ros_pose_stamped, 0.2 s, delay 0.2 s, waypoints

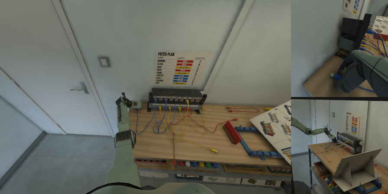R 681 -480 19, 37 -26 -89, -58 -82 0, 16, tips 20 31 149, 20 81 150, 8 52 90, -14 48 80. Base. Head -43 41. Camera 91 -57 782, 55 -51 -66, -68 -74 0
pose: {position: {x: 0.6809, y: -0.4802, z: 0.0190}, orientation: {x: 0.927, y: -0.295, z: 0.223, w: 0.071}}
gripper: {position: 0.0165}
thumb: {thumb_x: 0.0204, thumb_y: 0.0310, thumb_z: 0.1487}
index: {index_x: 0.0201, index_y: 0.0810, index_z: 0.1501}
middle: {middle_x: 0.0076, middle_y: 0.0522, middle_z: 0.0900}
ring: {ring_x: -0.0136, ring_y: 0.0484, ring_z: 0.0799}
base: {forward: 0.0000, left: 0.0000, turn_left: 0.000}
head: {pan: -0.744, tilt: 0.722}

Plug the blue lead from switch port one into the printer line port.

pose: {position: {x: 0.6808, y: -0.4797, z: 0.0172}, orientation: {x: 0.927, y: -0.295, z: 0.222, w: 0.071}}
gripper: {position: 0.0087}
thumb: {thumb_x: 0.0195, thumb_y: 0.0361, thumb_z: 0.1487}
index: {index_x: 0.0211, index_y: 0.0759, index_z: 0.1501}
middle: {middle_x: 0.0075, middle_y: 0.0530, middle_z: 0.0896}
ring: {ring_x: -0.0136, ring_y: 0.0480, ring_z: 0.0799}
base: {forward: -0.0003, left: 0.0000, turn_left: 0.000}
head: {pan: -0.742, tilt: 0.722}
